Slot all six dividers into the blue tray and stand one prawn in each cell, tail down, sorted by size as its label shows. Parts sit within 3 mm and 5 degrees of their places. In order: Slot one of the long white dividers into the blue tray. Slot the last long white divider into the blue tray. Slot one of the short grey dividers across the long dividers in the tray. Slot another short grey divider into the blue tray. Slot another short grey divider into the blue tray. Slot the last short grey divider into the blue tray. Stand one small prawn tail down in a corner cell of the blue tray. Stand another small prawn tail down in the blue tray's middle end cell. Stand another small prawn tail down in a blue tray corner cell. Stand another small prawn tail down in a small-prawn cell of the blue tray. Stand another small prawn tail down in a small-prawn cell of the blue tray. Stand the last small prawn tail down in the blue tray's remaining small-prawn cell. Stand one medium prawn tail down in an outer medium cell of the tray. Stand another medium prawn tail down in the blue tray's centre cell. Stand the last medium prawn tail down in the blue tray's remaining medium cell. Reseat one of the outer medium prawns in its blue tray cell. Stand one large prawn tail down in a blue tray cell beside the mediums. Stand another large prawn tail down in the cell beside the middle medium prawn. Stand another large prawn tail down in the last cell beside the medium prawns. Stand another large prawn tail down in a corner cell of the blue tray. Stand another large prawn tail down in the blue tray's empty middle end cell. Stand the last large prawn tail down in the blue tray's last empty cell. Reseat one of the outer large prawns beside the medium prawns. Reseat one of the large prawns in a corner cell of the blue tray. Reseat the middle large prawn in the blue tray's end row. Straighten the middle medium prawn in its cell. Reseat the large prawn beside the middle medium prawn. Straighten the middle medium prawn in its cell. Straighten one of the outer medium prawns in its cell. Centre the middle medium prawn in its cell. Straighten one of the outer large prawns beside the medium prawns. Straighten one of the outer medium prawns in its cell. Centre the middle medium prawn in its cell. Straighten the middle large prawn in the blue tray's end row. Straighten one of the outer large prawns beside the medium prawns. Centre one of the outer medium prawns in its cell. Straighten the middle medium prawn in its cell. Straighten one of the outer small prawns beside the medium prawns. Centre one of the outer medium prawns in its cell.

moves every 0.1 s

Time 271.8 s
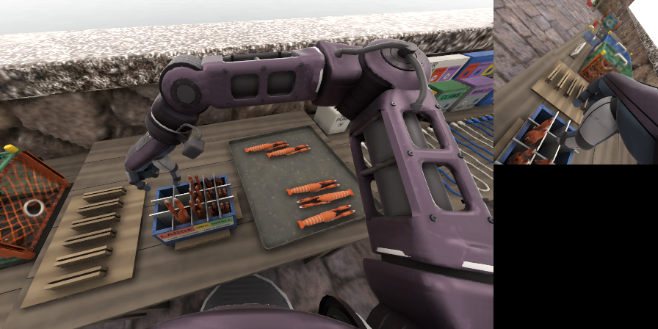C550 R458569294499600495403498474027t513512605i512567605m505536562r492534555l482533550e546527309 E499550

R507502501500504500500t500502500i500498500
R517504503500509499500t500505500i500495500l500500499
R533508507501517499500t500501500i500499500l501500500
R546512510501523499500
R555518516501527500500
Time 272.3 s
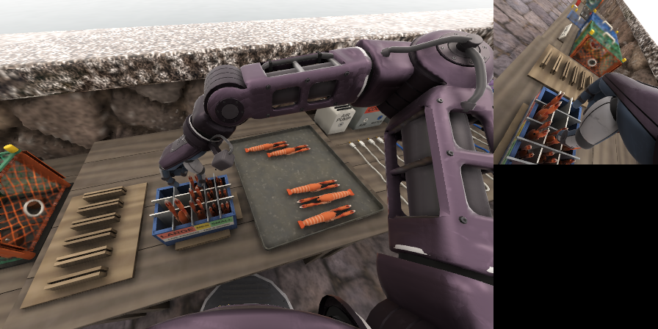C550 R472573298499600496400499499024t513514605i512565605m505536562r492534555l483533550e560524305 E499550

R556523519500528499500e555498478
R554528523500528499500e550502477
R551530524500527499500e544511479
R550531525501526498500
R551532524501526498500
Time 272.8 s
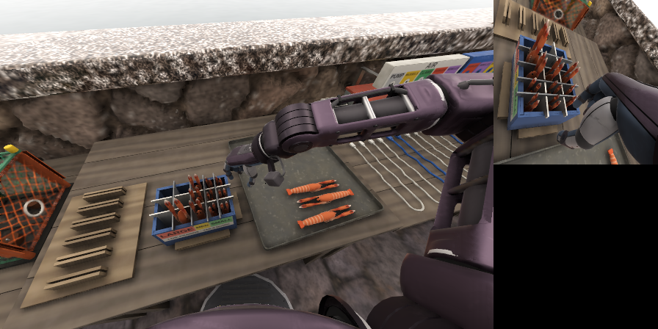C550 R499587310498600497410500544024t513514605i512565605m505536562r492534555l483533550e584528295 E499550

R552532523501527498500
R553531521500527499500
R554531519501526499500
R555531515501526498500e531524469
R555531508501526498500
